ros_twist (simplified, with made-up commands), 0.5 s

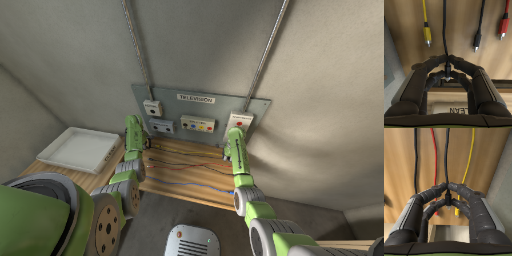R 564 -145 55, 0 2 -100, 100 4 0, 0, tips 19 -8 147, 18 8 147, -18 12 145, -18 -11 145. L 564 414 54, 0 -2 -100, -100 4 0, 0, tips 18 6 147, 18 -8 148, -18 -12 146, -18 11 146. Base. Head 9 48. Camera 114 14 824, 66 10 -75, 16 -99 0

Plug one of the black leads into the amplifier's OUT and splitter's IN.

right_twist: {linear: {x: -0.004, y: -0.001, z: -0.001}, angular: {x: 0.00, y: 0.00, z: 0.00}}
right_gripper: {position: 0.000}
right_thumb: {thumb_x: 0.000, thumb_y: 0.000, thumb_z: 0.000}
right_index: {index_x: 0.000, index_y: 0.000, index_z: 0.000}
right_middle: {middle_x: 0.000, middle_y: 0.000, middle_z: 0.000}
right_ring: {ring_x: 0.000, ring_y: 0.000, ring_z: 0.000}
left_twist: {linear: {x: 0.000, y: -0.001, z: 0.000}, angular: {x: 0.00, y: 0.00, z: 0.00}}
left_gripper: {position: 0.000}
left_thumb: {thumb_x: 0.000, thumb_y: 0.000, thumb_z: 0.000}
left_index: {index_x: 0.000, index_y: 0.000, index_z: 0.000}
left_middle: {middle_x: 0.000, middle_y: 0.000, middle_z: 0.000}
left_ring: {ring_x: 0.000, ring_y: 0.000, ring_z: 0.000}
cmd_vel: {linear: {x: 0.000, y: 0.000}, angular: {z: 0.000}}
head: {pan: 0.00, tilt: 0.00}
